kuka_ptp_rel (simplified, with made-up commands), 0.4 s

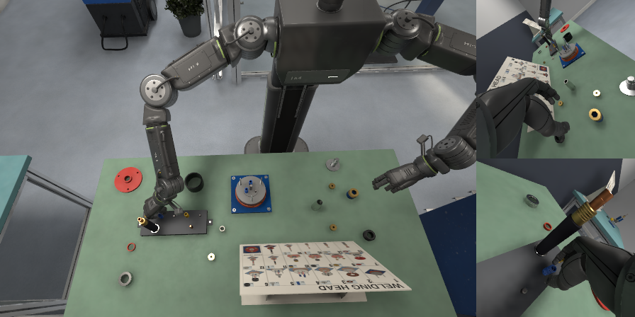R joints 56 68 -94 75 39 -53 105, 468 -564 47, 0 0 -100, 39 -92 0, 13, tips 12 21 105, 12 58 105, 5 36 62, -8 34 56, -18 34 49. L joints 73 72 -90 115 103 -47 -43, 426 216 201, 0 0 -100, -25 97 0, 43, tips 13 -12 104, 20 -68 105, 5 -67 105, -9 -34 56, -18 -32 50. Torso joints 765. Base. Camera 700 -251 936, -46 -1 -89, 3 100 -2

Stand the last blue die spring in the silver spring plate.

R: GRIP(1.1)
R: SET_thumb({thumb_x 0.1, thumb_y 8.1, thumb_z 0.1})
R: SET_index({index_x 0.2, index_y -8.4, index_z 0.2})
R: SET_little({little_x 1.0, little_y -1.0, little_z 1.3})
L: GRIP(43.4)
